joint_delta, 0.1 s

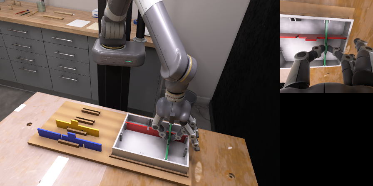R joints -13 40 13 88 -20 58 -66, 632 257 936, 2 10 -99, 25 96 10, 2, tips 0 -16 175, 30 94 177, 0 10 178, -30 95 177. Torso joints 755. Camera 1107 81 1455, -81 8 -58, 3 100 9

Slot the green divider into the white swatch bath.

R501491501498498513496508t500494499i500504498m500506499r500504498
